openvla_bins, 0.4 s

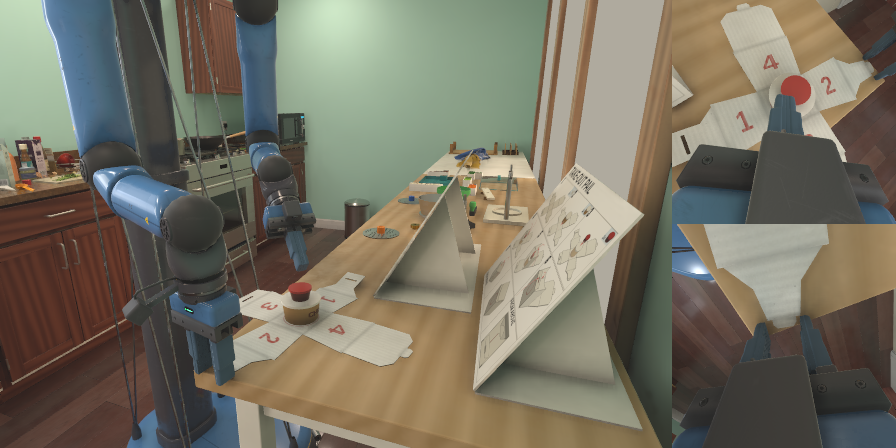R -180 211 596, 3 95 30, 82 15 -55, 37. L -66 73 773, 30 83 -47, -92 12 -37, 0. Base. Camera 376, -2 -96 -27

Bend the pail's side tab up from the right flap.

128 128 128 129 129 128 86 128 128 128 128 128 128 12 128 128 128
